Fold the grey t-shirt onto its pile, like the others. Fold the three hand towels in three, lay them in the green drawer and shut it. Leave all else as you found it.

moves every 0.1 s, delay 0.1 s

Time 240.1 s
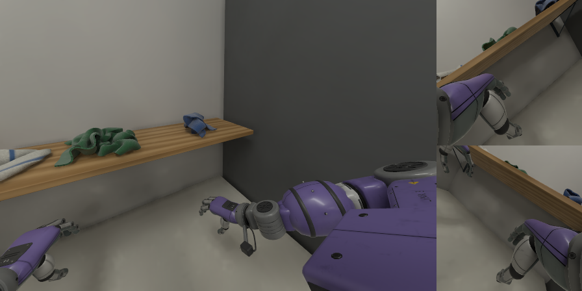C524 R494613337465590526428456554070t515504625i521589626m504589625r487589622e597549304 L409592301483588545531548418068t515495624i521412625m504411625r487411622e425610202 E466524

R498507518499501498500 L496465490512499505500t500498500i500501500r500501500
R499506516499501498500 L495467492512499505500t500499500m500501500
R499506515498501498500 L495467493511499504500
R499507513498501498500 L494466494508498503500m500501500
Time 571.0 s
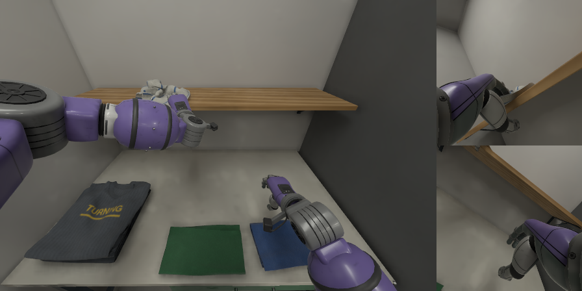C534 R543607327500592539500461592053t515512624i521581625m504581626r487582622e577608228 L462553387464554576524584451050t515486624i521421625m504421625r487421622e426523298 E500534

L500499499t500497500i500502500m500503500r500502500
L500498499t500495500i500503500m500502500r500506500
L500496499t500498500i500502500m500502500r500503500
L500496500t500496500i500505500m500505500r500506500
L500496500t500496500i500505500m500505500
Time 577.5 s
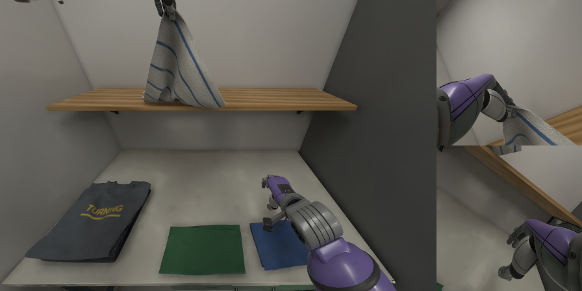C534 R543607327500592539500461592053t515512624i521581625m504581626r487582622e577608229 L470481372496569572513572432000t515463625i521448626m503452625r488453622e417490278 E500534

hold
hold
hold
hold
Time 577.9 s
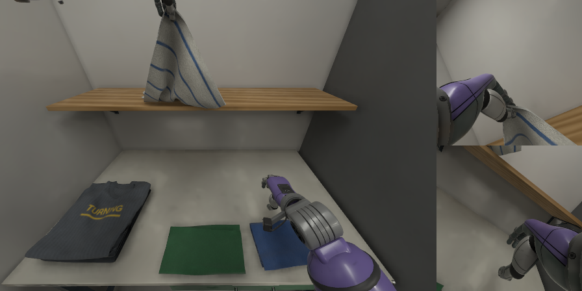C534 R543607327500592539500461592053t515512624i521581625m504581626r487582622e577608229 L470481372496569572513572432000t515463625i521448626m503452625r488453622e417490278 E500534

hold
R501492504500500506500 L500499499
R502484508500501512500 L500499497
R502479511500501514500 L500498496
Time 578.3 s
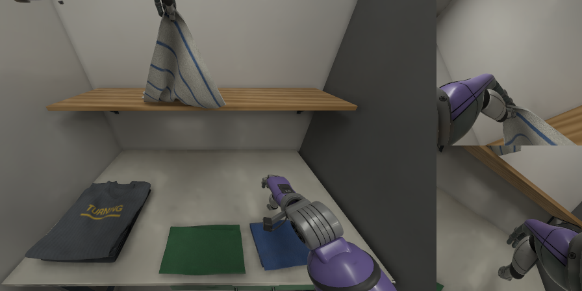C534 R543607327497592539501462592053t515512624i521581625m504581626r487582622e577608229 L470481371496569572513572432000t515463625i521448626m503452625r488453622e417490278 E500534

R502480510499501515500 L500499496
R502479510500501515500 L500499496
R502478510500501515500 L500499496
R502478510500501514500 L500498496
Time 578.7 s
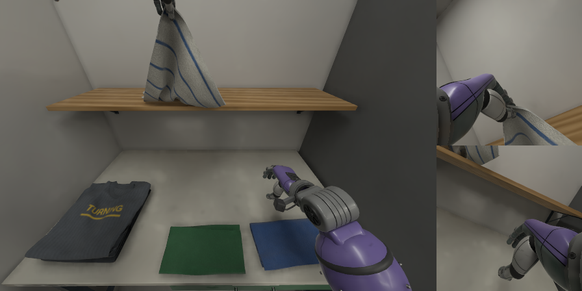C534 R543598332479590538510463592053t515512624i521581625m504581626r487582622e577607235 L470481370496569572513572432000t515463625i521448626m503452625r488453622e416490277 E500534

R502478510500501514500 L500499496
R501477510500501515500 L501499496
R501477510499501515500 L500499496
R501477510499501514500 L500498495
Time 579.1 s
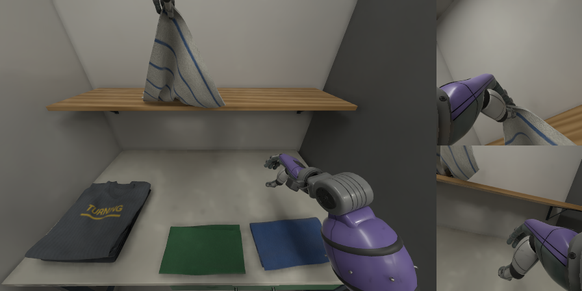C534 R543589336461584539519466592053t515512624i521581625m504581626r487582622e576606241 L471481368496569572513572432000t515463625i521448626m503452625r488453622e416489277 E500534

R502477510500502514500 L500499495
R501477509500502515500 L500499495
R500476509500501515500 L500499496
R499476509500501515500 L500498496500501500500
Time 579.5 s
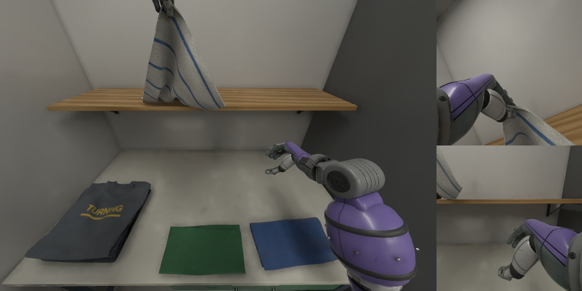C534 R543579340445574539527472592053t515512624i521581625m504581626r487582622e574605248 L471480366496569572513572432000t515463625i521448626m503452625r488453622e415489276 E500534

R499474509500501515500 L500499496
R497474509500501515500 L500499495500501500500
R497474509500502515500 L500499495500501500500
R495474509500502516500 L500499495
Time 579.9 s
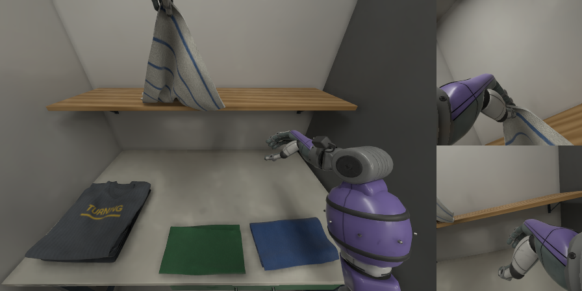C534 R542568343431561539533479592053t515512624i521581625m504581626r487582622e571604256 L471480365496569572513572432000t515463625i521448626m503452625r488453622e414489275 E500534

R495474509500501515500 L500499495500501500500
R494473509500501515500 L500499495
R493472509500501515500e499491517 L500499495500502500500
R493473509499501515500e501491515 L501500496
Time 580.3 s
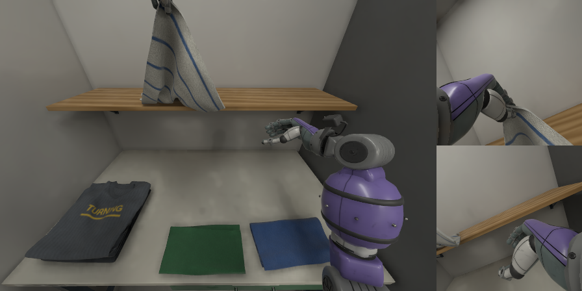C534 R539556347420545541539487591053t515512624i521581625m504581626r487582622e566601263 L471479363497569572512572432000t515463625i521448626m503452625r488453622e413489274 E500534

R493472509499501515500e502491515 L501500495
R492470508500501515500e500490514 L501498494500501500500
R492473508500502514500e496492513 L500499495
R495482505500501509500
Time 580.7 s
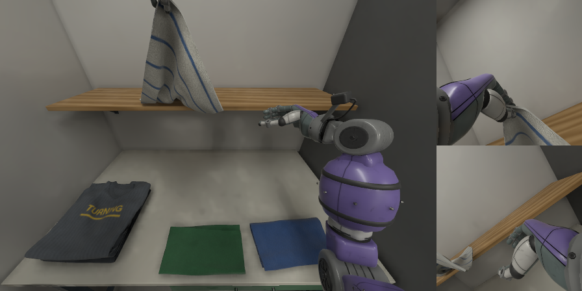C534 R536544351413528541542497591053t515512624i521581625m504581626r487582622e567597269 L471479360499569572510572431000t515463625i521448626m503452625r488453622e411489273 E500534

R498493502
R500499500500500501500
hold
hold
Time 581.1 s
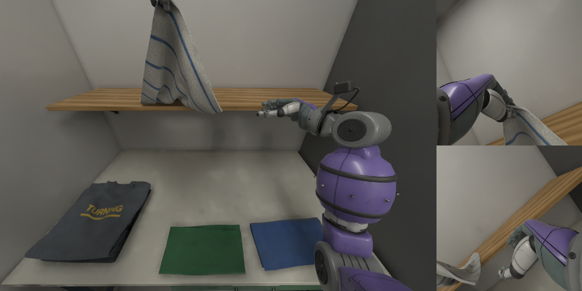C534 R535539352412520542543500590053t515512624i521581625m504581626r487582622e566595272 L471479360499569572510572431000t515463625i521448626m503452625r488453622e411489273 E500534

hold
hold
hold
hold
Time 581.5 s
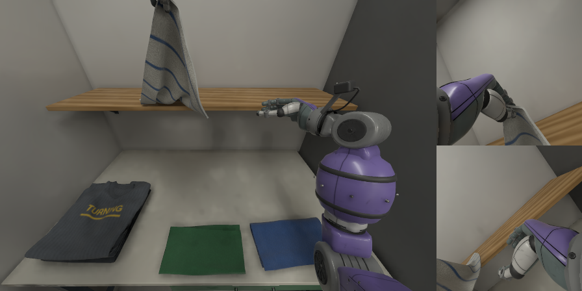C534 R535539352412520542543500590053t515512624i521581625m504581626r487582622e565596272 L471479360499569572510572431000t515463625i521448626m503452625r488453622e411489273 E500534

hold
hold
hold
hold
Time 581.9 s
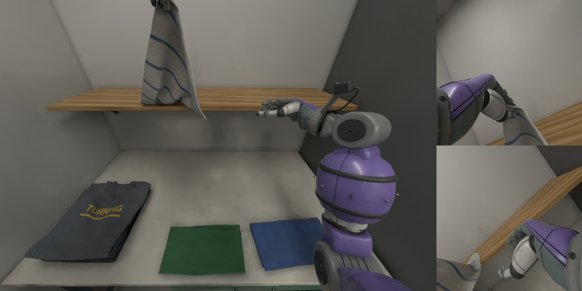C534 R535539352412520542543500590053t515512624i521581625m504581626r487582622e565596272 L471479360499569572510572431000t515463625i521448626m503452625r488453622e411489273 E500534

hold
hold
hold
hold
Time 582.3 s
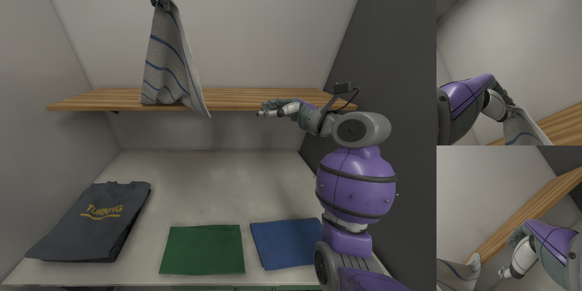C534 R535539352412520542543500590053t515512624i521581625m504581626r487582622e565596272 L471479360499569572510572431000t515463625i521448626m503452625r488453622e411489273 E500534

hold
hold
hold
hold
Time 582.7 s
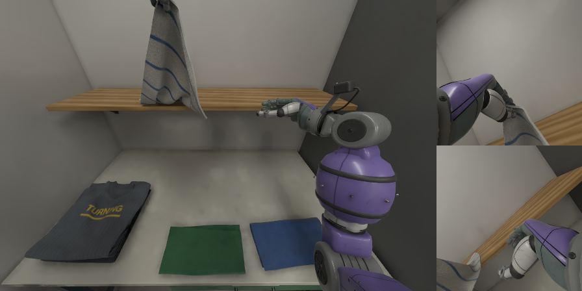C534 R535539352412520542543500590053t515512624i521581625m504581626r487582622e565596272 L471479360499569572510572431000t515463625i521448626m503452625r488453622e411489273 E500534

hold
hold
hold
hold
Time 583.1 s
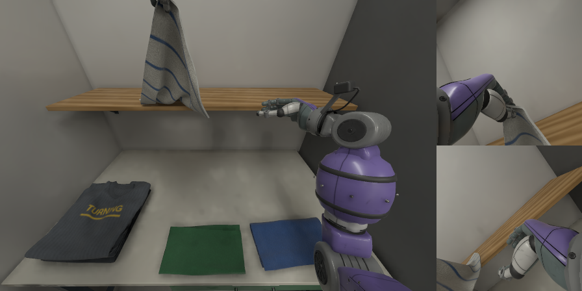C534 R535539352412520542543500590053t515512624i521581625m504581626r487582622e565596272 L471479360499569572510572431000t515463625i521448626m503452625r488453622e411489273 E500534

hold
hold
hold
hold
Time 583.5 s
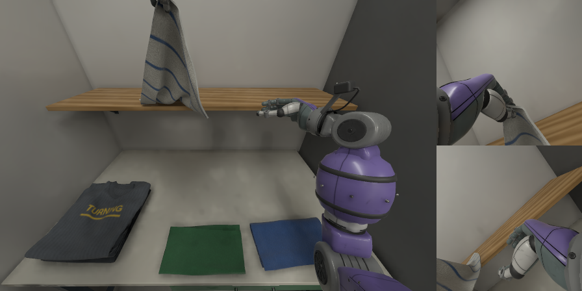C534 R535539352412520542543500590053t515512624i521581625m504581626r487582622e565596272 L471479360499569572510572431000t515463625i521448626m503452625r488453622e411489273 E500534

hold
hold
hold
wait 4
R492500492503504498500e503505493
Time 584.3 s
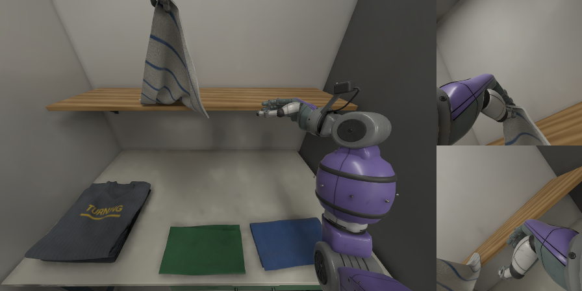C534 R535539352412520542543500590053t515512624i521581625m504581626r487582622e565596272 L471479360499569572510572431000t515463625i521448626m503452625r488453622e411489273 E500534

R484499485506508496500e503509487
R478499481507509495500e497511486
R477498482507509495500e494509489
R476500485507509495500e495508490
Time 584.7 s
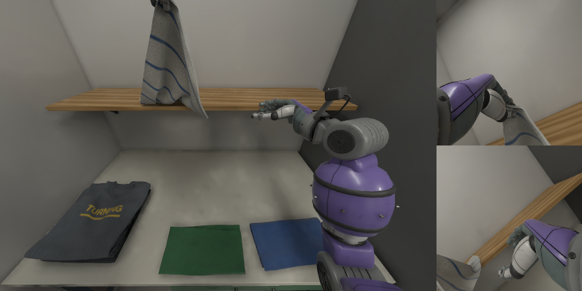C534 R530539348416521551550492586053t515512624i521581625m504581626r487582622e566598268 L471479360499569572510572431000t515463625i521448626m503452625r488453622e411489273 E500534

R475500487508509495500e497506493
R474499490508508495500e495504496 Le500498498
R473500492507508495500e493502500
R470499494507509495500e493498504
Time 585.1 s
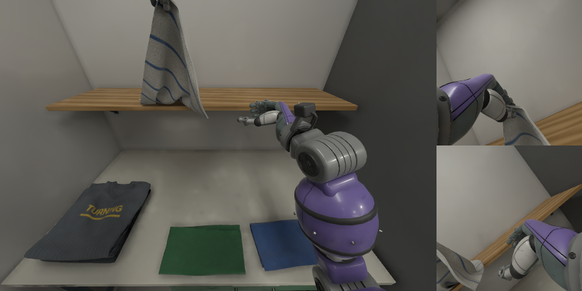C534 R520539343425521563560480578053t515512624i521581625m504581626r487582622e563601265 L471479360499569572510572431000t515463625i521448626m503452625r488453622e411489273 E500534

R468501495506508496500e494496508
R465501497506508496500e493493512
R465502498506508495500e491492515
R468501498507508495500e489491515
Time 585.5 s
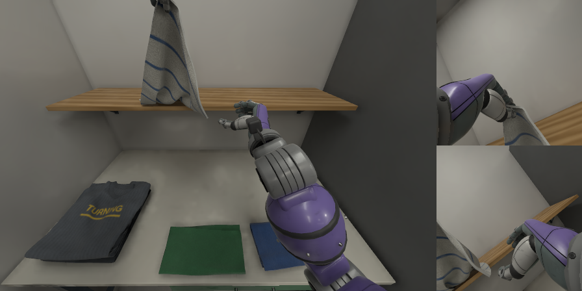C534 R507539341435519573567469568053t515512624i521581625m504581626r487582622e560599268 L471479360499569572510572431000t515463625i521448626m503452625r488453622e411489273 E500534

R472502498506507496500e489492514
R476501501504504498500e492490515
R479501504e497487516
R483502510e500486515
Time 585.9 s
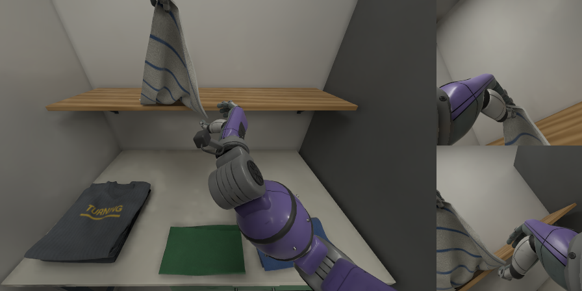C534 R496539341443516581571460558053t515512624i521581625m504581626r487582622e556596274 L471479359499569572510572431000t515463625i521448626m503452625r488453622e411489273 E500534

R486503514e497489512
R487504518e494493508
R489505521e493495506
R491503523e494494506
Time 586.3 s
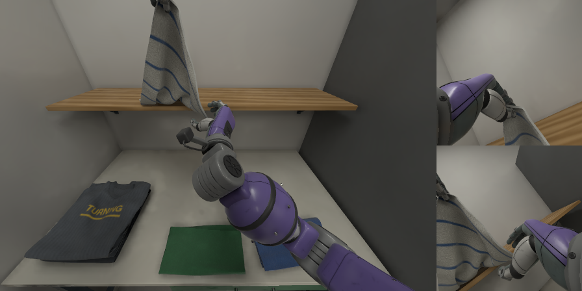C534 R489540346444516581571460558053t515512624i521581625m504581626r487582622e555591279 L471479360499569572510572431000t515463625i521448626m503452625r488453622e411489273 E500534

R494505524e496495506
R497503516
hold
R500499500500500500500
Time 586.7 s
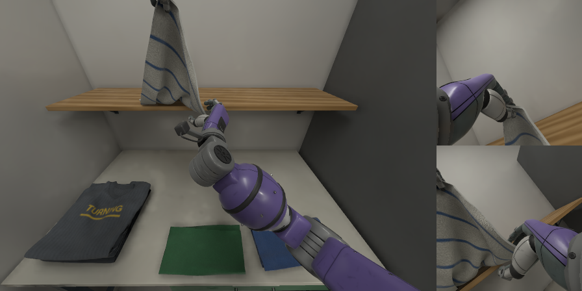C534 R486542355443516581571460558053t515512624i521581625m504581626r487582622e553589281 L471479360499569572510572431000t515463625i521448626m503452625r488453622e411489273 E500534

hold
hold
R500501500
hold
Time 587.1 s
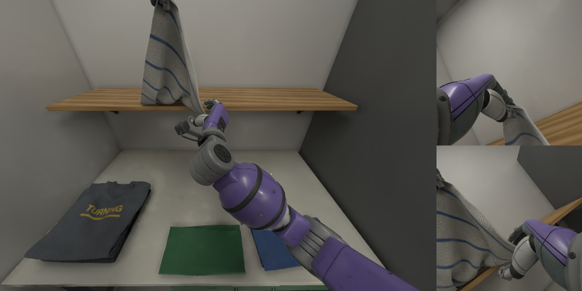C534 R486542355443516581571460558053t515512624i521581625m504581626r487582622e553589281 L471478359499569572510572431000t515463625i521448626m503452625r488453622e411489273 E500534

hold
hold
R502499500t500501500i500499500m500499500r500496500
R504498500t501508500i499496500m500497500r500493500
R504498500t500503500i500498500r500498500
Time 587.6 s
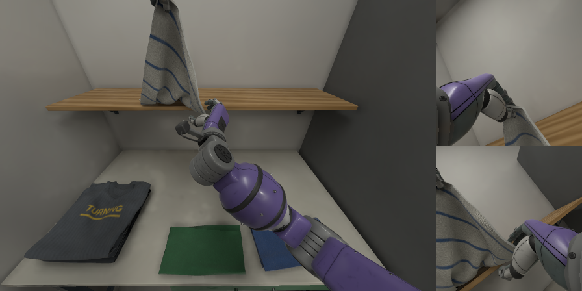C534 R487542355443516581571460558053t515513624i521580625m504580626r487580622e553589281 L471479359499569572510572431000t515463625i521448626m503452625r488453622e411489273 E500534

R503499500t500505500i500495500m500494500r500495500
Rt500504500i500495500m500494500r500496500
hold
Rt500504500i500495500m500495500r500495500
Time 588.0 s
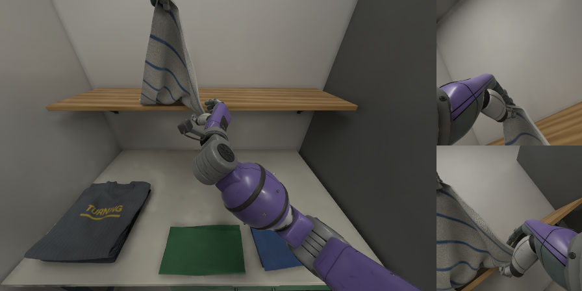C534 R488541355443516581571460558040t515519624i521574625m504574626r487574622e554589281 L471479359499569572510572431000t515463625i521448626m503452625r488453622e411489273 E500534

Rt500504500i500495500m500495500r500495500
Ri500495500
Rt500504500
Rt500505499i500497499m500497499
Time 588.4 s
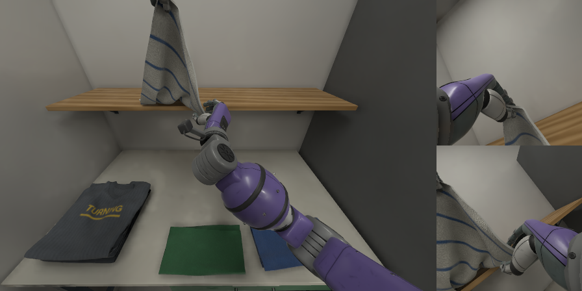C534 R488541355443516581571460558031t515523624i521569625m504569626r487569622e554589281 L471479359499569572510572431000t515463625i521448626m503452625r488453622e411489273 E500534

Rt500510498i500494499m500496499
Rt500503500i500497500m500497500r500497500
Rt500502501i500497501m500497501r500495500
Rt500497501i500502500m500501500
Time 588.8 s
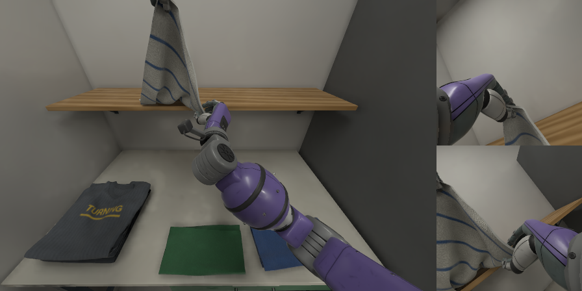C534 R488541355443516581571460558020t515530623i521564625m504565625r487567622e554589281 L471479359499569572510572431000t515463625i521448626m503452625r488453622e411489273 E500534

Rt500505499i500497499m500498499
Rt500501500i500498500m500497500r500497500
Rt500504500m500496500r500496500
Ri500498501m500496501
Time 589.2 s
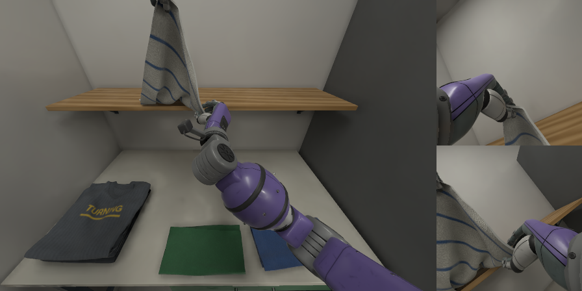C534 R488541355443516581571460558017t515531624i521563625m504563625r487563622e554589281 L471479359499569572510572431000t515463625i521448626m503452625r488453622e411489273 E500534

Rt500503500i500496500m500497500
Rt500503499i500497499
Rt501511497i500493498m500496498
Rt500503500i500497500m500497499r500497500
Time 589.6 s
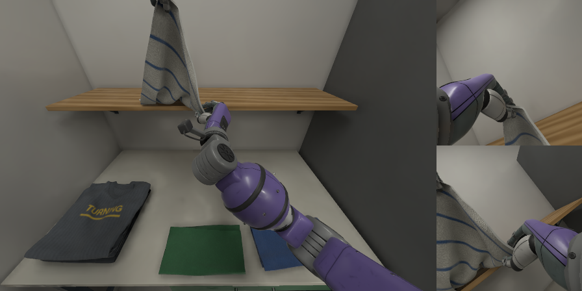C534 R488541355443516581571460558010t516534624i521559625m504559625r487560622e554589281 L471479359499569572510572431000t515463625i521448626m503452625r488453622e411489273 E500534

Ri500498501m500495500r500494500
Rt499499502i500498501
Rt499502501i500496500m500496501r500494500
Rt500503500i500495500m500495500r500494500
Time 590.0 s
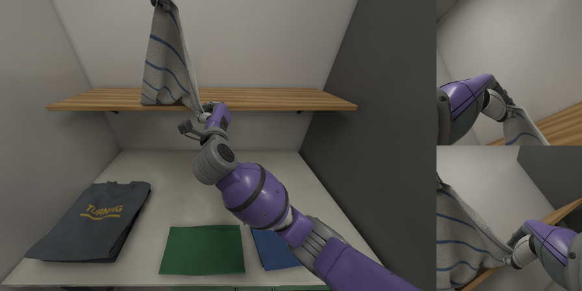C534 R488541355443516581571460558003t515537624i521556626m504554625r487555622e554589281 L471479359499569572510572431000t515463625i521448626m503452625r488453622e411489273 E500534

Rt500505500i500494500m500495500r500494500
Rt500506500i500494499m500494500r500495499
Ri500493498
Rt500511496i499492497m501496498
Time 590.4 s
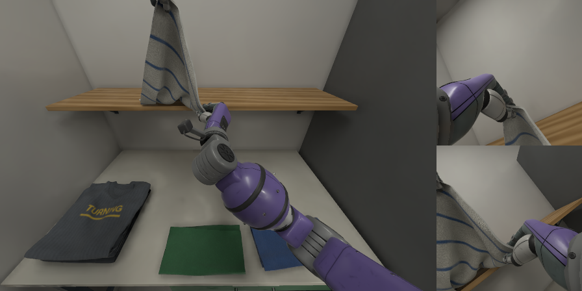C534 R488541355443516581571460558000t515537626i522553626m503550627r487548622e554589281 L471479359499569572510572431000t515463625i521448626m503452625r488453622e411489273 E500534

Rt502523491i498485495m501493496
Rt503534484i497479491m501489494
Rt504536483i497478490m501489494
hold
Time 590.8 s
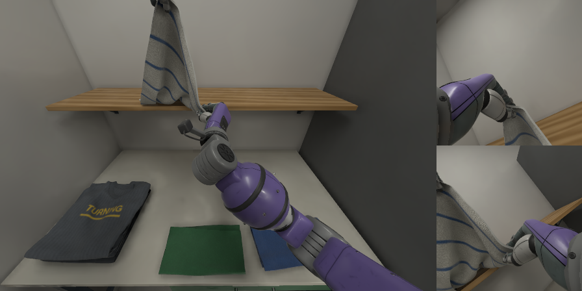C534 R488541355443516581571460558000t515538625i522551626m502548625r487547621e554589281 L471479359499569572510572431000t515463625i521448626m503452625r488453622e411489273 E500534

hold
Rt504536483
Rm503491495
hold
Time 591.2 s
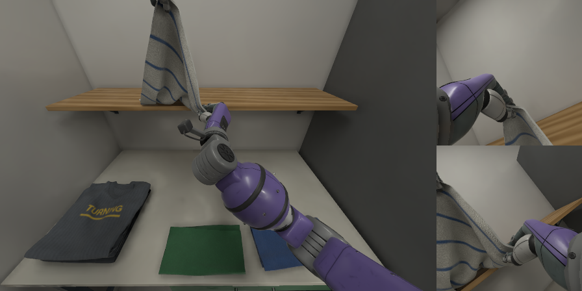C534 R488541355443516581571460558000t515538625i522550626m502547625r487547621e554589281 L471479359499569572510572431000t515463625i521448626m503452625r488453622e411489273 E500534

hold
hold
hold
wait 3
R511492499500500494500 L498499498500501500500
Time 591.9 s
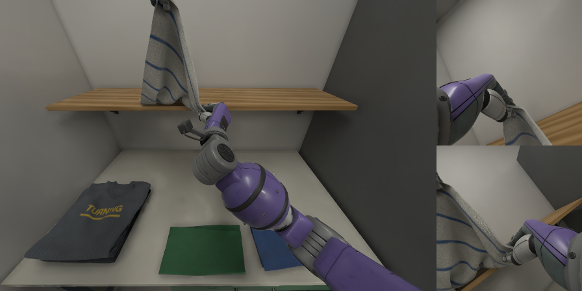C534 R488541355443516581571460558000t516539625i522550626m505548626r487547621e554589281 L471479359499569572510572431000t515463625i521448626m503452625r488453622e411489273 E500534

R522485498500500488500 L497498497501502499500
R527479497499499485500e530481511 L496496496501502499500
R526479497499499485500e529478511 L495496496501502500500
R524477497499499485500e526476511 L494495495501502500500
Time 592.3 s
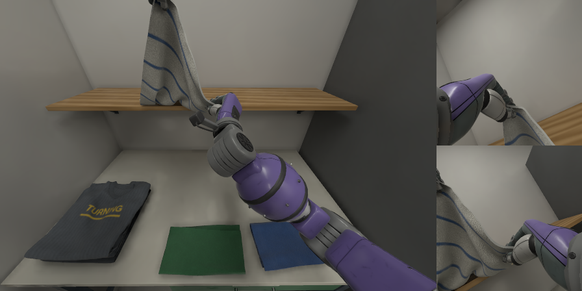C534 R496536354446525580564450559000t516539625i522550626m505548626r487547621e561585284 L470478358501568573509572432000t515463625i521448626m503452625r488453622e409489272 E500534

R522476496499500485500e524476511 L493496495501503500500
R520474496500500485500e521473511 L494495494501503500500
R519472495500499485500e520471511 L493495494501502500500
R518470495499499486500e518469511 L493494493501502499500
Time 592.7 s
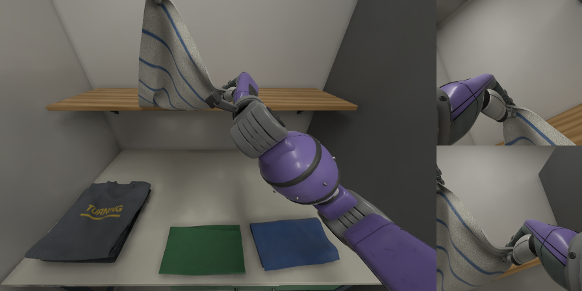C534 R505526353453537580551438559000t516539625i522551626m505548626r487547621e571575288 L467476356504567574507574433000t515463625i521448626m503452625r488453622e406490270 E500534

R516470495499500486500e515468510 L492494493501502499500
R514468494499500485500 L492493492501502500500
R513468494499499485500 L492494493501502500500
R511470495499499488500 L493495494501502500500
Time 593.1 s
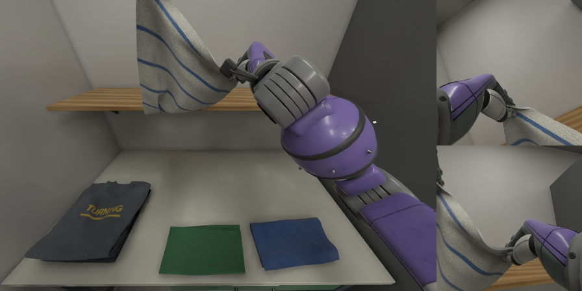C534 R512514350461547579537429560000t516539625i522551626m505548626r487547621e577562292 L464473353506566575505575434000t515463625i521448626m503452625r488453622e403491267 E500534

R511470496500499490500 L493495494501502499500
R509470496500500491500 L494495494501502499500
R509470496500500491500e505469504 L494495494501502500500
R507470495500500491500 L495495493501502500500
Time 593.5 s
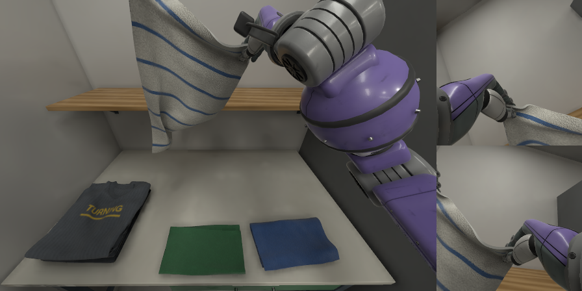C534 R516502349468553579526425561000t516539625i522551626m505548626r487547621e580550295 L462471351509565576504576435000t515463625i521448626m503452625r488453622e400493265 E500534

R507470496500499491500 L495495493501502500500
R505470496499499491500 L495496494501502500500
R503470496500500491500 L495496494501502500500i498523489
R502468495500500491500 L495496494501502499500
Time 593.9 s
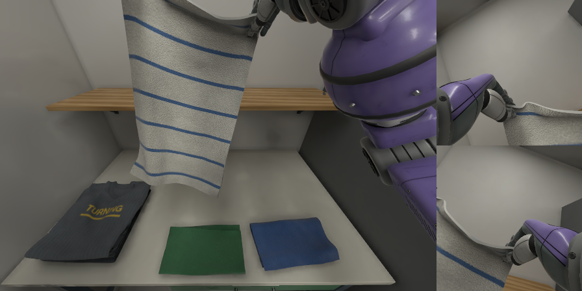C534 R519490347474557578515423562000t516539625i522551626m505548626r487547621e580538296 L460469348511564576502577436000t515463625i521448626m503452625r488453622e397494263 E500534

R501468494500500492500 L495496493501502499500
R501467494500500493500 L495496492501502500500
R501467494500500493500 L495496491501502500500
R500467494500499493500e495467496 L496496491501502500500
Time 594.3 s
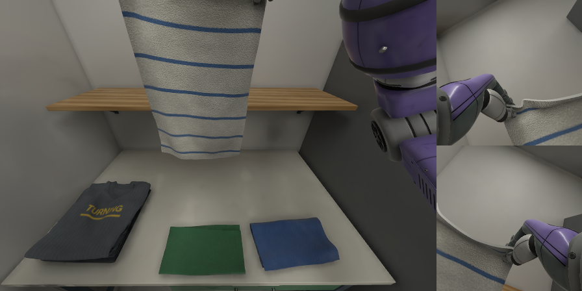C534 R520477345481560578507422562000t516539625i522551626m505548626r487547621e578526297 L458468345514563577501577437000t515463625i521448626m503452625r488453622e395495261 E500534

R500468493500499493500 L496496492501502500500
R501479496 L497497495
R500491498
hold
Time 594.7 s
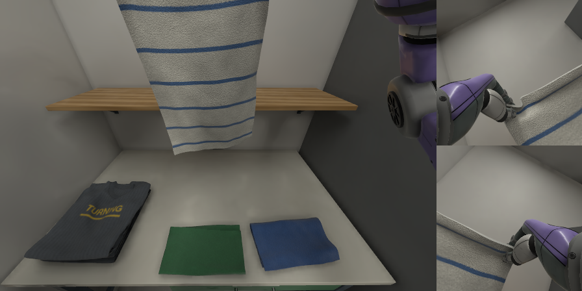C534 R520466343485561577500422562000t516539625i522551626m505548626r487547621e576514295 L457466343516562577500578438000t515463625i521448626m503452625r488453622e393496259 E500534

hold
R501500500 L500500500
Le500497497
hold
